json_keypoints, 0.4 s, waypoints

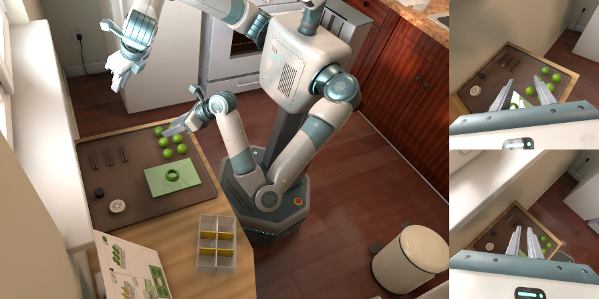R 708 -123 364, 18 -39 -90, -90 -44 1, 17. L 572 -47 177, 43 -54 -72, -82 -57 -6, 54. Base. Camera 946 699 1041, -43 -50 -75, -83 55 11
{"right": {"points": [685.7, -76.1, 472.8, 724.1, -114.5, 364.3, 691.1, -130.7, 364.6]}, "left": {"points": [520.3, 18.2, 263.1, 541.8, -68.0, 174.4, 602.2, -25.6, 178.6]}, "base": [0.0, 0.0, 0.000]}

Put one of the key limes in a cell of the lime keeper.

{"right": {"points": [685.7, -76.3, 472.2, 724.1, -114.8, 363.6, 691.2, -131.0, 363.9]}, "left": {"points": [530.7, -145.9, 197.4, 528.3, -203.7, 85.9, 576.6, -148.1, 80.6]}, "base": [-0.1, 0.2, 0.000]}
